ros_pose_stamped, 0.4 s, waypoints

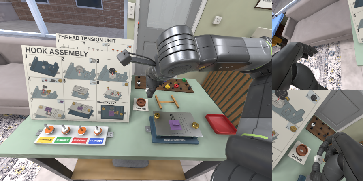R 384 -248 156, 1 0 -100, 87 -50 1, 8, tips 18 30 106, 18 63 108, 6 44 67, -10 42 60, -22 41 54. L 418 369 312, 0 0 -100, -100 0 0, 96, tips 15 12 123, 21 -106 124, 4 -106 125, -13 -107 122, -28 -104 102. Base. Head -29 32. Camera 152 -43 415, 65 -41 -64, -48 -88 8
right_pose: {position: {x: 0.3845, y: -0.2477, z: 0.1563}, orientation: {x: 0.865, y: 0.502, z: 0.004, w: 0.005}}
right_gripper: {position: 0.0082}
right_thumb: {thumb_x: 0.0177, thumb_y: 0.0302, thumb_z: 0.1064}
right_index: {index_x: 0.0182, index_y: 0.0628, index_z: 0.1078}
right_middle: {middle_x: 0.0063, middle_y: 0.0440, middle_z: 0.0665}
right_ring: {ring_x: -0.0099, ring_y: 0.0416, ring_z: 0.0595}
right_little: {little_x: -0.0218, little_y: 0.0408, little_z: 0.0540}
left_pose: {position: {x: 0.4182, y: 0.3693, z: 0.3119}, orientation: {x: 0.708, y: -0.707, z: -0.001, w: 0.001}}
left_gripper: {position: 0.0960}
left_thumb: {thumb_x: 0.0151, thumb_y: 0.0120, thumb_z: 0.1231}
left_index: {index_x: 0.0211, index_y: -0.1057, index_z: 0.1242}
left_middle: {middle_x: 0.0040, middle_y: -0.1062, middle_z: 0.1253}
left_ring: {ring_x: -0.0125, ring_y: -0.1069, ring_z: 0.1215}
left_little: {little_x: -0.0281, little_y: -0.1044, little_z: 0.1022}
base: {forward: 0.0000, left: 0.0000, turn_left: 0.000}
head: {pan: -0.505, tilt: 0.560}

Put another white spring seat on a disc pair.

right_pose: {position: {x: 0.3779, y: -0.0827, z: 0.1234}, orientation: {x: 0.858, y: 0.514, z: 0.003, w: 0.002}}
right_gripper: {position: 0.0047}
right_thumb: {thumb_x: 0.0175, thumb_y: 0.0318, thumb_z: 0.1055}
right_index: {index_x: 0.0187, index_y: 0.0596, index_z: 0.1064}
right_middle: {middle_x: 0.0063, middle_y: 0.0442, middle_z: 0.0671}
right_ring: {ring_x: -0.0101, ring_y: 0.0408, ring_z: 0.0601}
right_little: {little_x: -0.0215, little_y: 0.0409, little_z: 0.0540}
left_pose: {position: {x: 0.4186, y: 0.3705, z: 0.3119}, orientation: {x: 0.708, y: -0.707, z: 0.000, w: 0.001}}
head: {pan: -0.504, tilt: 0.560}
